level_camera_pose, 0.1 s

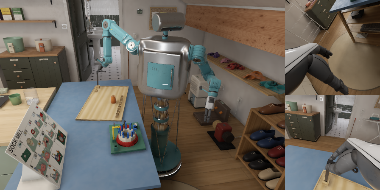R -418 611 1677, -58 82 2, 1 -2 100, 0, tips 15 34 124, 16 55 126, 7 43 65. L 456 705 1093, 2 99 15, 29 -14 94, 96, tips 15 12 123, 21 -106 124, 4 -106 125. Base. Camera 794, 1 45 89, 100 -1 0
R396653669442582502501498600000t500500500i500500500m500500500 L614676523502599515529486594096t500500500i500500500m500500500 B500500500

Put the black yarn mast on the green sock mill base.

R398647662443582511516498599000t502518494i503482492m500501498
